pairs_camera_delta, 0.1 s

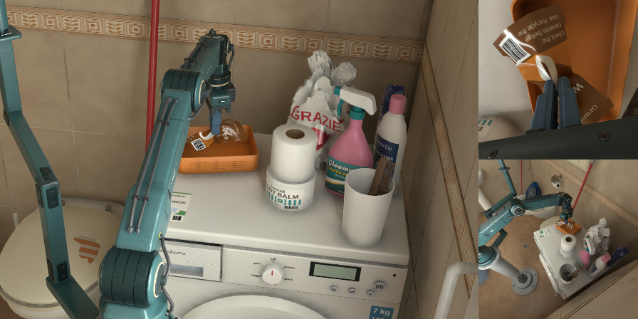R -59 -77 1681, -3 82 58, -27 -56 78, 4. Camera 958, 4 -84 -55

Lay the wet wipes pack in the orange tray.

position x=-4 y=+18 z=+30 rotation rx=+0.2 ry=+6.5 rz=+4.6 grip=+1
